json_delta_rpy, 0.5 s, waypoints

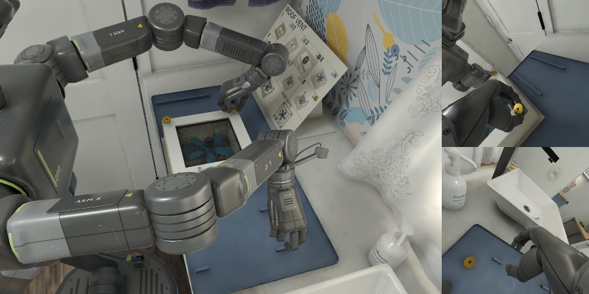R 567 -150 96, -1 0 -100, 13 -99 0, 38, tips 15 21 124, 23 73 126, 6 73 125, -10 40 66, -21 39 59. L 500 286 114, 0 5 -100, 99 -14 -1, 16, tips 15 -28 124, 23 -61 125, 6 -58 125, -10 -43 56, -22 -42 51. Base. Camera 354 -525 822, 9 67 -74, 99 -12 2

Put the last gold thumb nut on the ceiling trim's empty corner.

{"right": {"position": {"x": 62.1, "y": 46.2, "z": -45.0}, "rotation": {"roll": -0.1, "pitch": -0.3, "yaw": 29.4}, "thumb": {"thumb_x": 0.1, "thumb_y": -0.2, "thumb_z": 0.7}, "index": {"index_x": 0.0, "index_y": 0.1, "index_z": 0.0}, "middle": {"middle_x": 0.0, "middle_y": 0.1, "middle_z": 0.0}, "little": {"little_x": 0.2, "little_y": 0.0, "little_z": 0.1}}, "left": {"position": {"x": -0.2, "y": 0.8, "z": -0.3}, "rotation": {"roll": 0.4, "pitch": -0.3, "yaw": 0.0}, "grip": 0.01, "thumb": {"thumb_x": -2.0, "thumb_y": -14.0, "thumb_z": -4.0}, "index": {"index_x": -1.0, "index_y": 6.0, "index_z": -1.8}, "middle": {"middle_x": 0.0, "middle_y": 2.6, "middle_z": -1.1}, "ring": {"ring_x": 0.0, "ring_y": 0.5, "ring_z": 0.2}, "little": {"little_x": 0.7, "little_y": 0.2, "little_z": 0.2}}}
